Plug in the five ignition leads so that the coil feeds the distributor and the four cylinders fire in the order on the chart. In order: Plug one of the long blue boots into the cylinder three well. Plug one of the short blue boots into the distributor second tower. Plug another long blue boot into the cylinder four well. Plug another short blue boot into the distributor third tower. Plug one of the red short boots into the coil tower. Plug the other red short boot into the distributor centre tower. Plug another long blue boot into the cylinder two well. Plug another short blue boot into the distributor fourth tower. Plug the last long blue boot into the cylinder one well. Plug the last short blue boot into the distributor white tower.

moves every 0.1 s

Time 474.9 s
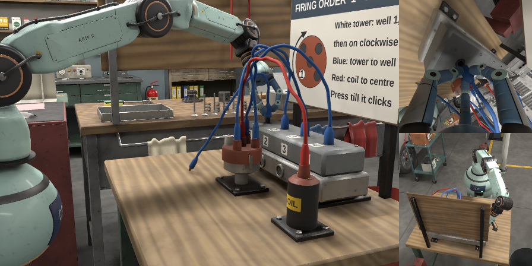C512 R548542523521584450536446424014t500487644i515508644m485508644e469481499

R501516500
R500518500t500510495i466488474
R501517499
R501514500
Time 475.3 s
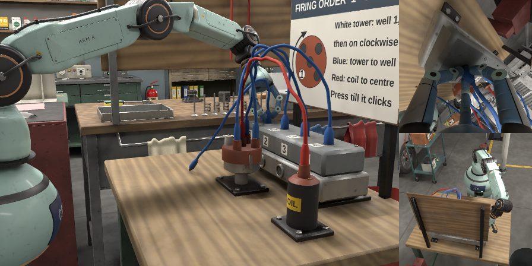C512 R548547523522584450535446424015t500488644i514509643m485509644e469483499

R501511500t500520487i471483479m530483478
R501511499
R501511499
Rt500517488
hold
